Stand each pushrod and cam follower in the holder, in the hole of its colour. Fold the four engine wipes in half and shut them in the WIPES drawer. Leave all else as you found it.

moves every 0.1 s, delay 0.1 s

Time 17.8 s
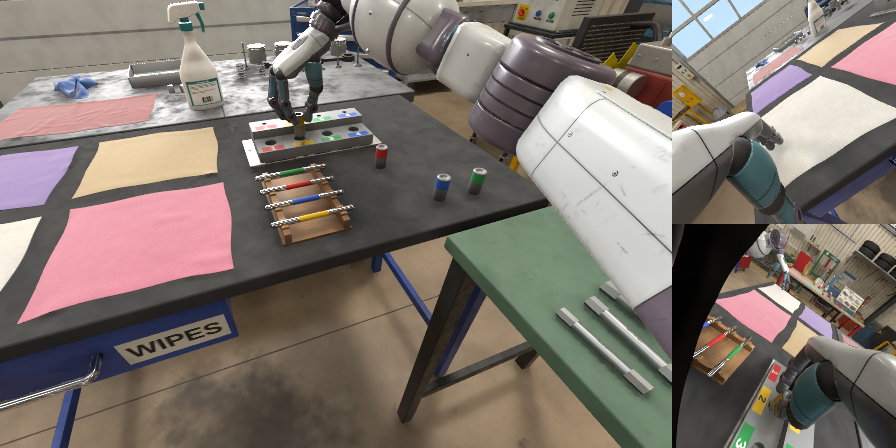C541 R480572423500600500408500460014t522540653i530571654m506576655e561535345 L332586285500600500530500405119t521513652i530370654m506370654e356595167 E483541

hold
hold
hold
R499502500m500491496
R499504500
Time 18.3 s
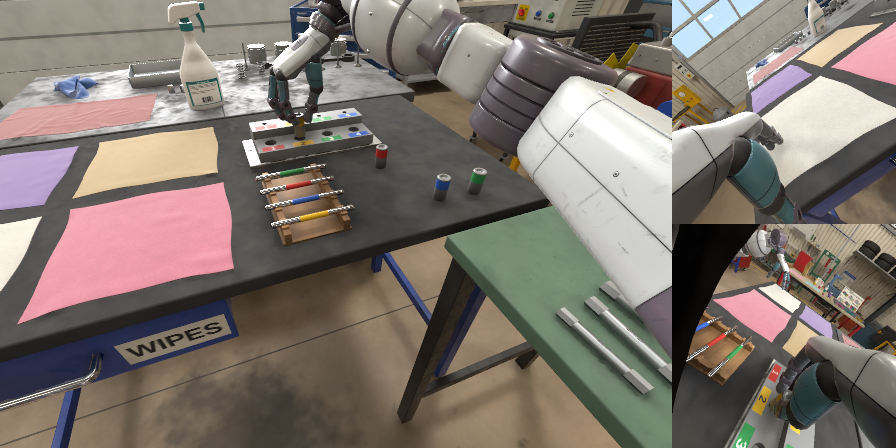C541 R480572423500600500408500460014t522540653i530571654m506576655e562535345 L332586285500600500530500405119t521513652i530370654m506370654e356595167 E483541

R499505500
R500505500
R500505500
R500505500
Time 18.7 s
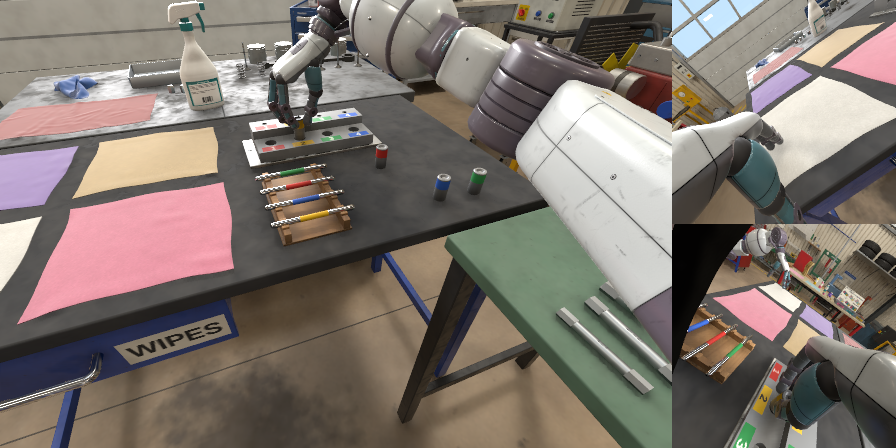C541 R480574423500600500408500460013t522540653i530571654m505576654e562536345 L332586285500600500530500405119t521513652i530370654m506370654e356595167 E483541

R500505500
R500505500
R500505500
R500504500e501499500
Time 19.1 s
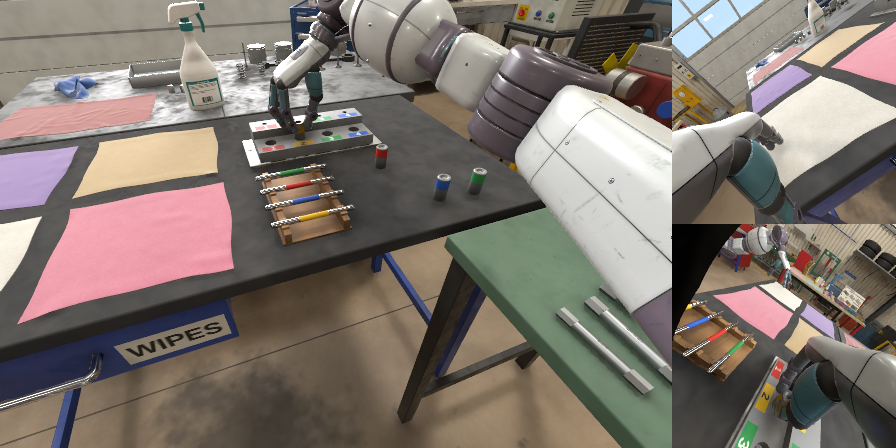C541 R480577423500600500408500460013t522540653i530571654m505576654e562538345 L332586285500600500530500405119t521513652i530370654m506370654e356595167 E483541

R500504500e501499500
R500504500e501501500
R501506499
R501505500
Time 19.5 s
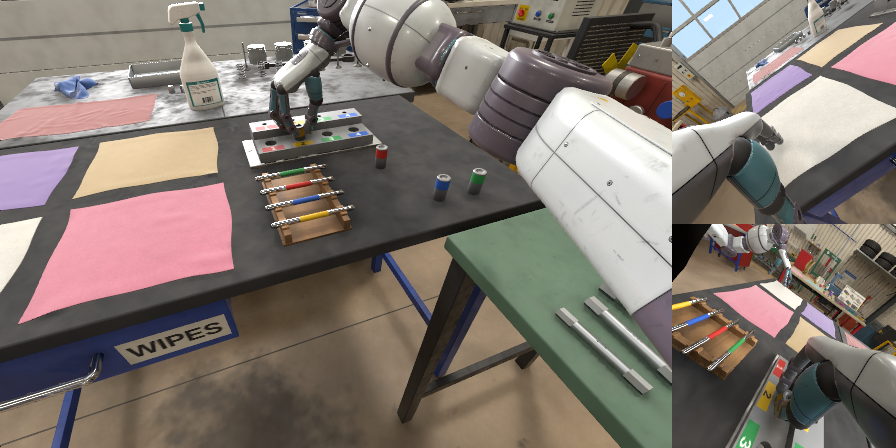C541 R480579423500600500408500460013t522540653i530571654m505576654e562538346 L332587285500600500530500405119t521513652i530370654m506370654e356595167 E483541

R500504500
R499504500
R500504500
R500500500
